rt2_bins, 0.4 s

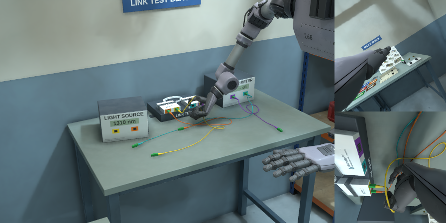R 240 -604 69, 90 -42 -8, 6 30 -95, 10, tips 17 28 108, 22 63 110, 5 43 74, -11 40 66, -27 38 59. L 384 249 226, 51 -15 -85, -85 5 -52, 29, tips 56 -104 74, 30 -143 97, 5 -153 102, -20 -145 97, -44 -122 85. Base. Camera 980 888 789, -36 -84 -40, -91 41 -3

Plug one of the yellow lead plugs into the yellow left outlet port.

0 127 140 139 128 129 128 226 127 129 128 128 128 128 128 128 128 128 128 128 128 128 128 128 128 128 128 128 128 179 128 128 128 128 128 128 128 128 128 128 128 128 128 128 128 128 128 128
